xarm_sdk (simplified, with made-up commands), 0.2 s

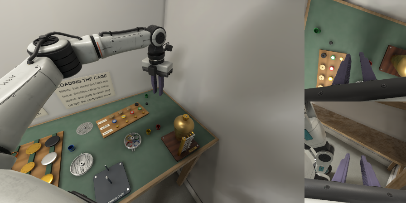R 244 -161 702, 13 88 -46, 99 -14 0, 30. L 599 171 1039, 12 -4 -99, -23 -97 1, 24. Base. Camera 150 31 1361, 72 28 -64, 36 -93 0
right.set_servo_cartesian([243.5, -160.9, 702.5, 179.8, -62.8, 81.9])
right.set_gripper_position(198)
left.set_servo_cartesian([599.2, 171.3, 1038.8, 179.6, -7.0, -13.3])
left.set_gripper_position(160)
base.move(0.0, 0.0, 0.0)

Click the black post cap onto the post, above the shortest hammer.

right.set_servo_cartesian([243.6, -160.8, 702.2, 179.8, -62.9, 81.9])
left.set_servo_cartesian([634.2, 219.7, 1027.7, 179.8, -9.3, -4.6])
